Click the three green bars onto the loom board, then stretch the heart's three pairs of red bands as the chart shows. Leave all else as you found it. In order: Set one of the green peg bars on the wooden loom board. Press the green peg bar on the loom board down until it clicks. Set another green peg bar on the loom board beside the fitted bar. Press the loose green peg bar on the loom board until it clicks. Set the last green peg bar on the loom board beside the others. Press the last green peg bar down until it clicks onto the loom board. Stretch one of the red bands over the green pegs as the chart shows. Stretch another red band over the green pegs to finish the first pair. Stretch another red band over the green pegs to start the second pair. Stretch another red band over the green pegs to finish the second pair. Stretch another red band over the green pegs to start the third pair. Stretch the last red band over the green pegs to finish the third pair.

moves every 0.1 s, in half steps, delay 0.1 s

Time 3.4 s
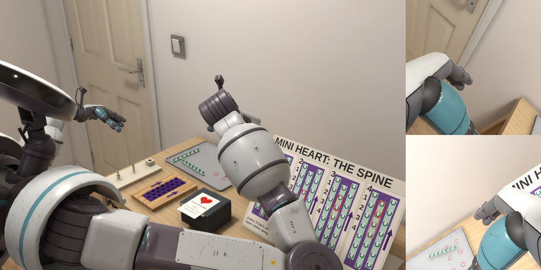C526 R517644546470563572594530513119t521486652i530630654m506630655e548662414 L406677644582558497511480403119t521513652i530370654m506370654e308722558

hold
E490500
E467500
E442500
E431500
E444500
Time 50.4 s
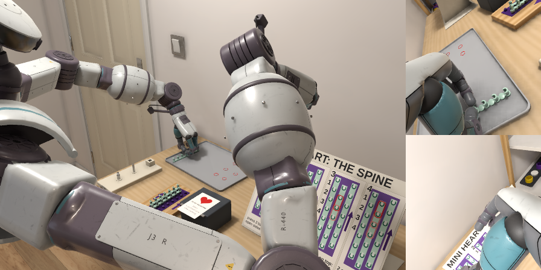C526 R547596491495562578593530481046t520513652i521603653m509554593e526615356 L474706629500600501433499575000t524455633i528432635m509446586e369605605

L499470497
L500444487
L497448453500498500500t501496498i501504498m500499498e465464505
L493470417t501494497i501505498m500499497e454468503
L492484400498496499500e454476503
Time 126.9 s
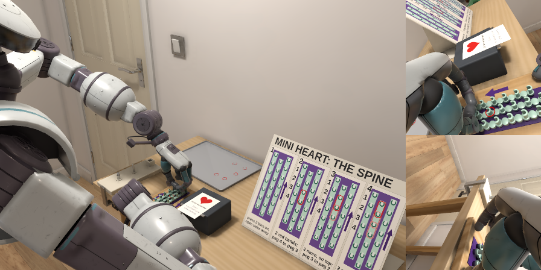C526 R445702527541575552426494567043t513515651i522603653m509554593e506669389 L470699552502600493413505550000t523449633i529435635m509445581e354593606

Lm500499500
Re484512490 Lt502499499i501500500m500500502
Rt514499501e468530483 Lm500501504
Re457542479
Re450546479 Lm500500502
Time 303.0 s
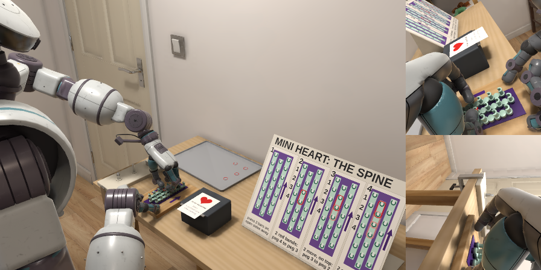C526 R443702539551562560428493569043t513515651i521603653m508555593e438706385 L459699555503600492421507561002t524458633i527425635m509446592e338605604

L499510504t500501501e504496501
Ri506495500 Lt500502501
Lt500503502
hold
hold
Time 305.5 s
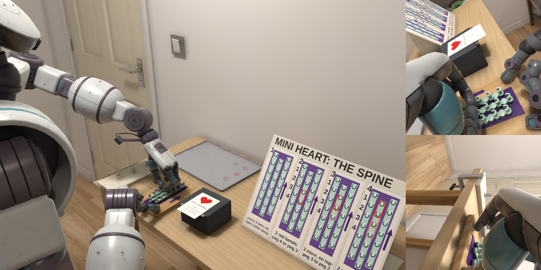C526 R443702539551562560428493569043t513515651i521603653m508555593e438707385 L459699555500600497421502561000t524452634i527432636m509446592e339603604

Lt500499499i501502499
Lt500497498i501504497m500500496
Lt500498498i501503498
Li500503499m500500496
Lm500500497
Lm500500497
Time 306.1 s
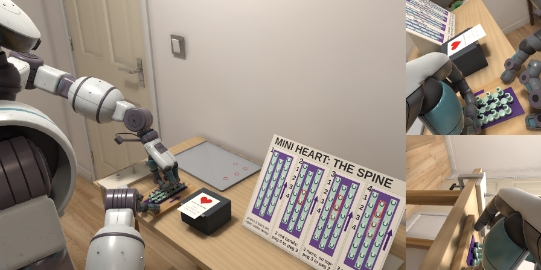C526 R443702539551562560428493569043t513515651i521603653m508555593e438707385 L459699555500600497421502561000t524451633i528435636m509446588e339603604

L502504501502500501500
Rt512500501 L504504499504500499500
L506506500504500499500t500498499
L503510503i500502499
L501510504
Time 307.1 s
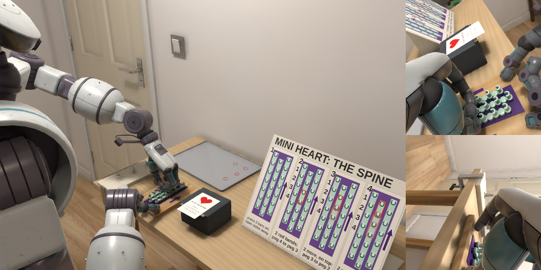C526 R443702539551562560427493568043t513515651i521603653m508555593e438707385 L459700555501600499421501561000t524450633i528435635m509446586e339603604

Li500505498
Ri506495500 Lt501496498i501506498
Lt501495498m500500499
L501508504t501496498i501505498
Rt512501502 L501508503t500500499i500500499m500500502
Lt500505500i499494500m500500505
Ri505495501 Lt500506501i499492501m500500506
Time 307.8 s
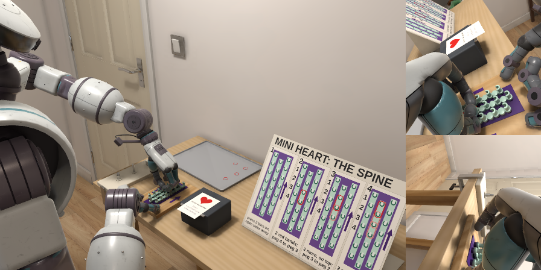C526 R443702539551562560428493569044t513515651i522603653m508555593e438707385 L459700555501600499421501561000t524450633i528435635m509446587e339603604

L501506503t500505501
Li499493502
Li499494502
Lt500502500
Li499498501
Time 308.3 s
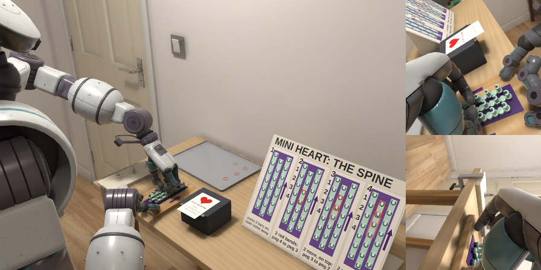C526 R443702539551562560428493569043t513515652i521603653m508555593e437707385 L459700555501600500421501561000t524456633i527427635m509446593e339603604

L503502503t500502501
L503494503497500501500
L501486509494494500500
L498482518490484499500t500500501i500501500
L495484528490476499500t500499500
L492488535494472500500
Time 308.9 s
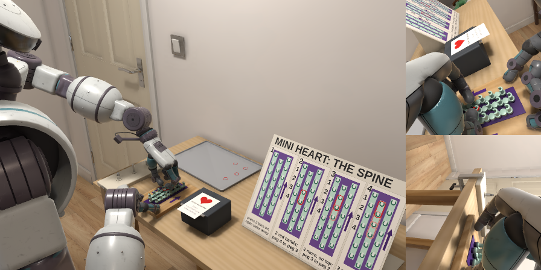C526 R443702539551562560428493569043t513515652i521603653m508555593e437707385 L459697556501600495417503556001t524457634i527425636m509446593e336603604

Rt512500500 L492492529498478499500i500501500
L497498516
L500502506500498500500
hold
hold
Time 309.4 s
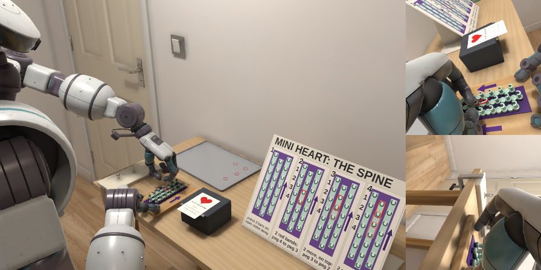C526 R443702539551562560428493569043t513515651i521603653m508555593e438707385 L457695562503600493410505543000t524456633i527427636m509446593e330601603

L525504513499490502500e523494506
Rt512501501 L552504526499480502500
L574504536497474503500
L583506541497468503500
Rt512502502 L588506545499466502500
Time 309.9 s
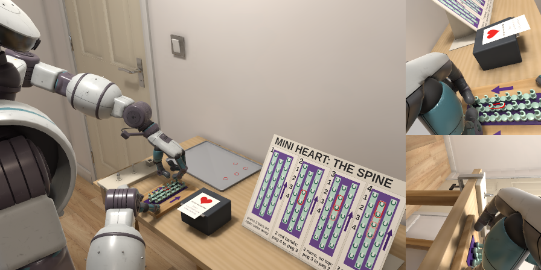C526 R443702539551562560427493569044t513515651i521603653m508555593e438706385 L467695566502600492405504531000t524456633i527427636m509446593e338601604

L588506545499466502500
L588506545499466502500e573510504
L590506546499464502500e571510501
L590506546499464502500e570514499
L588508545499466502500
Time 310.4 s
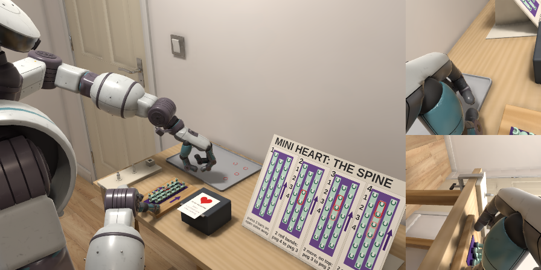C526 R443702539551562560428493569043t513515652i522603653m508555593e437706385 L491696578502600490400502499000t524456633i527427636m509446593e357605605

L581514543499466502500
L570524537499468502500
Rt512501500 L547542524500480500500
L523550512e528522493
Ri504495500 L506536506
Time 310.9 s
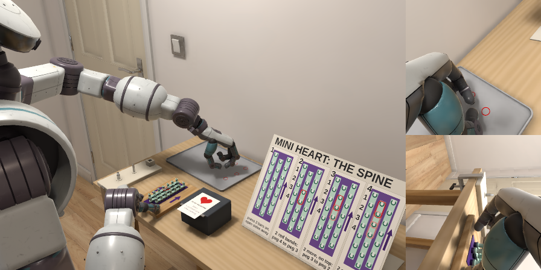C526 R443702539551562560428493569043t513516652i521603653m508555593e437707385 L510701587502599489404499472000t524456633i527427636m509446593e375611603

L502512505
hold
hold
hold
Ri505495501
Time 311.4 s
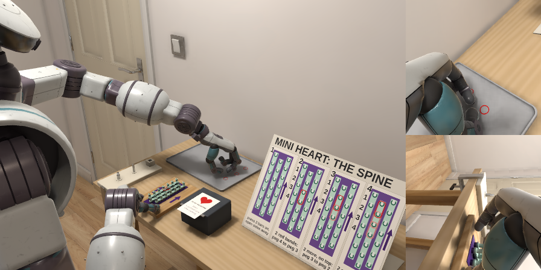C526 R443702539551562560428493569043t513515651i521603653m508555593e438707385 L511705587503599490404500472000t524456633i527427636m509446593e376612603

L506508496
L512516485501500496500
Rt512501502 L514520484
L506518494501500498500
L504514501
Rt512501501 L501516503
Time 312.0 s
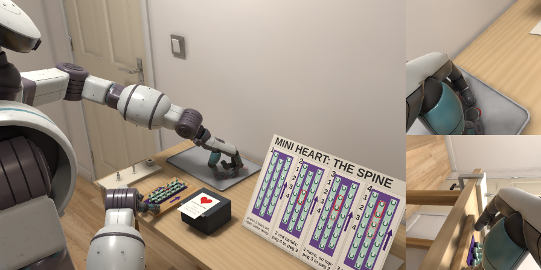C526 R443702538551562560428494569043t513516651i521603653m508555593e438707385 L513707584505599490404502472000t524456633i527427636m509446593e378615602

L502514501
hold
hold
Lt500498500i500503500
Lt500496500i501505500
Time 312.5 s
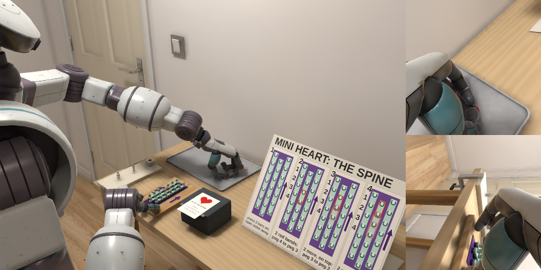C526 R443702539551562560428493569043t513515652i521603653m508555593e437707385 L513709585505599491404503472000t524456633i527427636m509446593e378616602

Rt512501501 Li501505500
Lt500501500i501505500
Li500505500
Li500505499
Lt500499500i500501499
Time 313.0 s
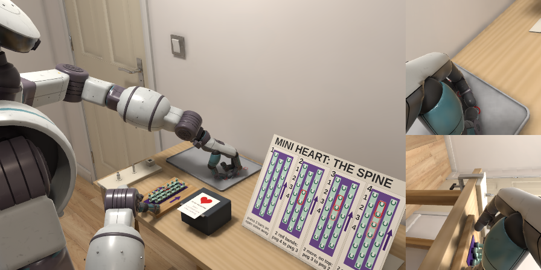C526 R443702539551562560428493569043t513515652i521603653m508555593e437707385 L513709584506599491404503472000t524456633i528434636m509446593e378616602

Rt512500501 Lt501491497i501507496m500500497
Lt502484493i502512492m500501496
L501506503t503481491i503515491m500501496
Lt503482491i503514491m500500496
Rt512500500 Li502514491m500500496
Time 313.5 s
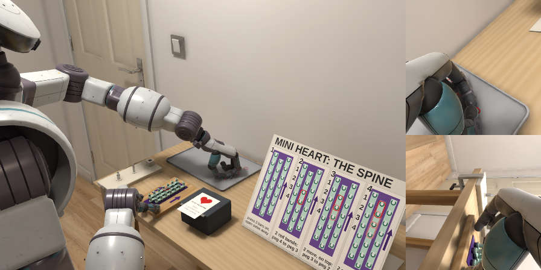C526 R443702539551562560428493569043t513515652i521603653m508555593e437707385 L513709585505599491404503472000t525453632i529439633m509447590e378616602

Lt502482491m500500496
Lm500500496
Lm500500496
L501500503t502484492i503512492m500500496
L501494503t502488495i502509495m500500496
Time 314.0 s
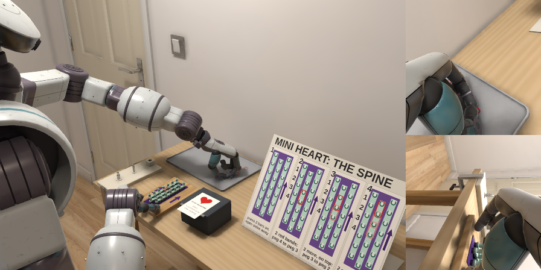C526 R443702539551562560427493569044t513515651i521603653m508555593e438707385 L513709585505599491404503472000t524453633i529439634m509446583e378616602

L501486503t501491496i501507496m500499497
L502478501t501493497i501506497
Rt512501502 L501476503i501505497m500498499
Ri506495501 L501486503t501494498i501504498
Lt501495498
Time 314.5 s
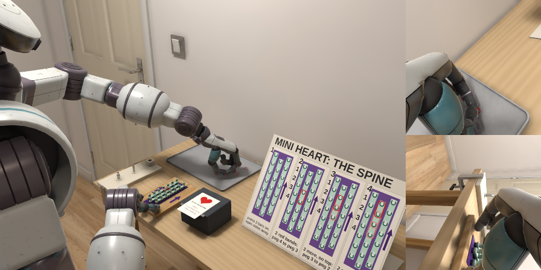C526 R443702539551562560427493568043t513515651i521603653m508555593e438707385 L513704584505599491404503472000t524453634i528438635m509445579e377614602

Rt512501501 Li501503498m500500501
Lm500501502
Lt500496498m500501503
Li500503498
Lm500500502
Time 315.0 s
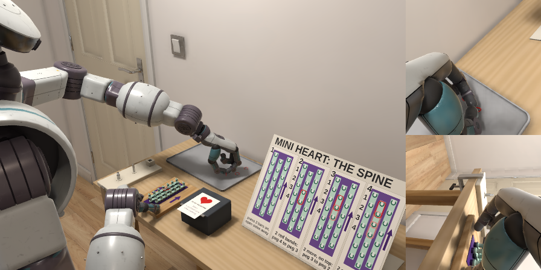C526 R443702539551562560428493569043t513515651i522603653m508555593e438707385 L513703584505599491404502472000t524453634i529438635m509445580e377614602

L492492497500508500500m500500502
L478472490500518500500
Ri505495500 L463460485500528500500m500500502e464460511
L451464477500534500500e456460512
L441474473501534498500e448470510
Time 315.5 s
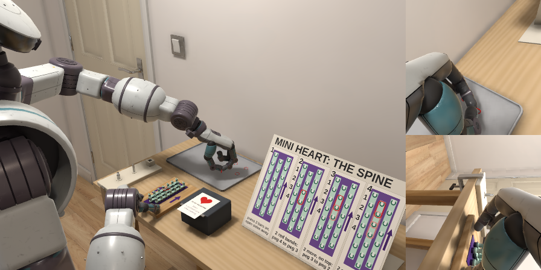C526 R443702539551562560428493569043t513515651i522603653m508555593e438706385 L508698582504599491401503484000t524453634i528438635m509445583e372609604

L433490468501536498500e445480506
L431494468501536498500m500500501e448484503
L430504465500536500500e449492501
L428504464500536500500e445494500
L428504464500536500500e448494499
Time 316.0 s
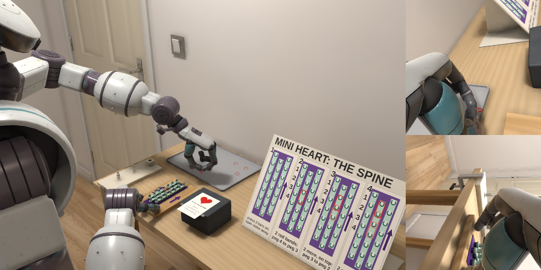C526 R443702539551562560428493569043t513515651i522603653m508555593e437707385 L490694573503600492402505517000t524453634i528437635m509445585e357603606

L430504465500536500500e450496498
L431504466500534500500e453500496
Rt511501501 L440504471500530500500e459498496
L456502481500524500500
L474502489499514502500
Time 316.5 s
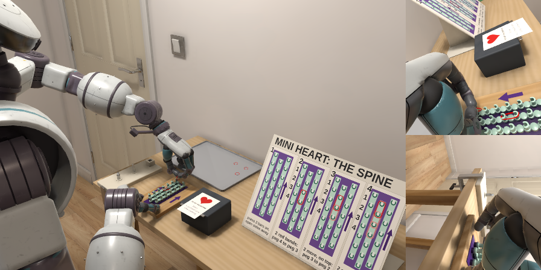C526 R443702539551562560428493569043t513515651i522603653m508555593e437707385 L471694564503600494412505547000t524453634i528437635m509445585e344602605

Ri504495501
L500504500
hold
Rt511500501
hold
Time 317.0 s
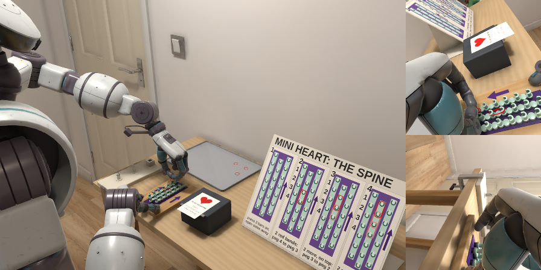C526 R443702539551562560428493569043t513515651i521603653m508555593e438707385 L467694562502600494415505552000t524453634i528437635m509445585e342602605

Ri505495501 L506506500
L516510495
L517516493498500499500
L509522499
L501524504
L498520506
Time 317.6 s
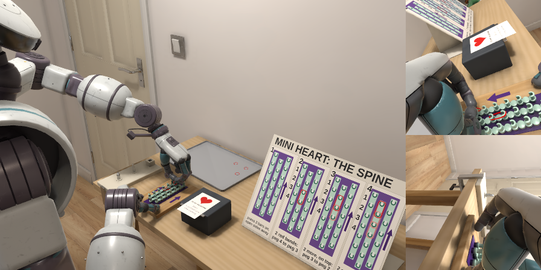C526 R443702538551562560428493569043t513515651i521603653m508555593e438707385 L469697561502600493415505552000t524453634i528437635m509445585e345604605

L496514507
Ri505496500 L492506512
L485502518
L483504519
L485504518
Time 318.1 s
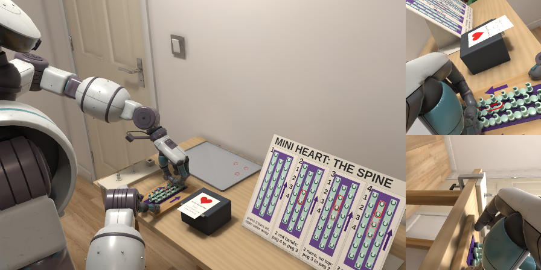C526 R443702539551562560428493569043t513515651i521603653m508555593e438707385 L467699563502600493415505552000t524453634i528437635m509445585e342605604

L488504515
L489504513
L489504513
L492504512
hold
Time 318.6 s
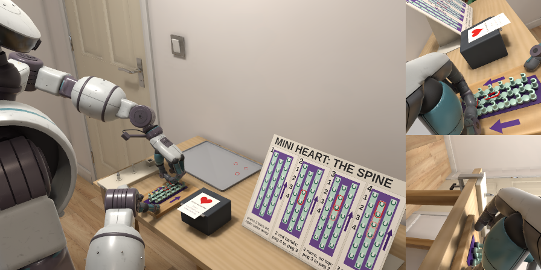C526 R443702539551562560428493569043t513515651i521603653m508555593e437707385 L463699566502600493415505552000t524453634i528437635m509445585e338605604

hold
hold
L501502496t501493497i501507496m500500501
L501502492t502487493i502512492m499500500
L502502488t503481489i504517488m500500498
L501500484m500500496e506492502
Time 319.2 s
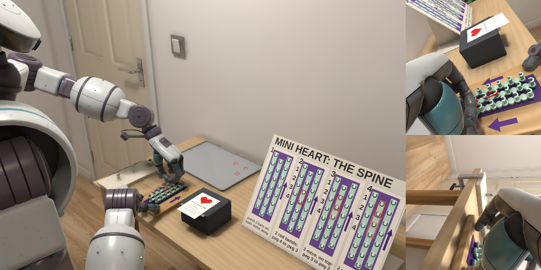C526 R443702539551562560428493569043t513515651i521603653m508555593e437707385 L463700566502600493415505552000t524452634i528437635m509445585e338605604

L500500483
L501500485m500500496
L501500485m500499497
L501498484499502502500
Ri506495501 L503498484
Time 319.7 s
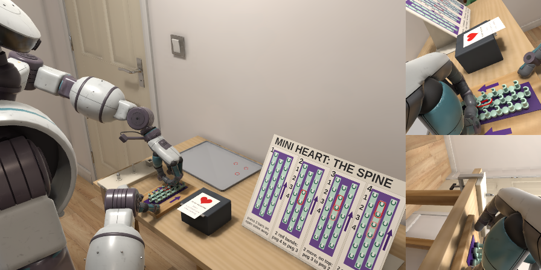C526 R443702539551562560428493569043t513515651i521603653m508555593e437707385 L463699561502600493415505552000t524452633i528438635m509445580e339604604

L503498486
L501498485
L499500485
L496502486
L496506488
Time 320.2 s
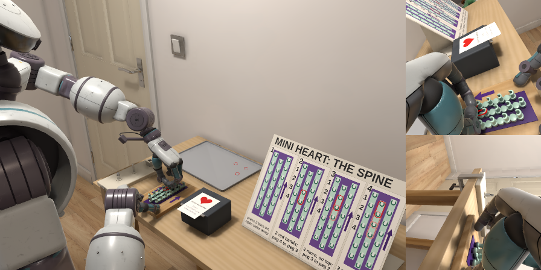C526 R443702539551562560428493569043t513515651i521603653m508555593e437707385 L463698556501600493415505553000t524452633i528438635m509444579e340604604

L497506490
Ri505496501 L496506492
L498508495
hold
L500504500
